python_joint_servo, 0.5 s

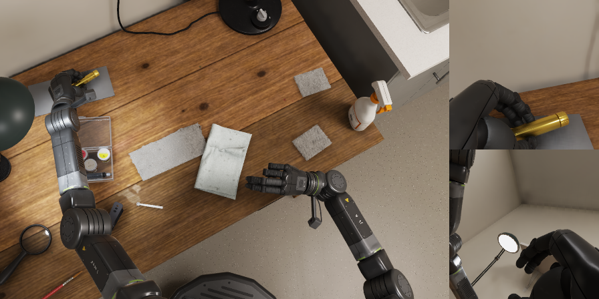R joints 47 17 -56 76 -20 65 61, 419 102 209, -10 98 -19, -31 15 94, 34, tips 15 22 124, 24 71 125, 6 72 126, -10 40 66, -21 39 60. L joints 43 45 -9 36 55 -26 20, 617 661 28, 53 -16 -83, -58 -78 -22, 12, tips 15 -33 124, 24 -61 125, 6 -57 125, -10 -43 56, -22 -42 50. Torso joints 264. Camera 78 187 1426, 32 0 -95, 27 -96 8
right.servo_j([0.821, 0.299, -0.973, 1.324, -0.355, 1.127, 1.071])
right.gripper.move(0.034)
right.move_thumb(0.015, 0.022, 0.124)
right.move_index(0.024, 0.071, 0.125)
right.move_middle(0.006, 0.072, 0.126)
right.move_ring(-0.010, 0.040, 0.066)
right.move_little(-0.021, 0.039, 0.060)
left.servo_j([0.756, 0.786, -0.153, 0.620, 0.953, -0.446, 0.341])
left.gripper.move(0.012)
left.move_thumb(0.015, -0.033, 0.124)
left.move_index(0.024, -0.061, 0.125)
left.move_middle(0.006, -0.057, 0.125)
left.move_ring(-0.010, -0.043, 0.056)
left.move_little(-0.022, -0.042, 0.050)
torso.move(0.264)

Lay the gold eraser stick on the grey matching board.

right.servo_j([0.820, 0.300, -0.973, 1.324, -0.355, 1.127, 1.071])
right.move_index(0.024, 0.072, 0.125)
right.move_ring(-0.010, 0.040, 0.065)
left.servo_j([0.761, 0.778, -0.151, 0.595, 0.976, -0.432, 0.306])
left.gripper.move(0.000)
left.move_thumb(0.016, -0.048, 0.119)
left.move_index(0.023, -0.054, 0.123)
left.move_middle(0.006, -0.050, 0.121)
left.move_little(-0.022, -0.042, 0.051)
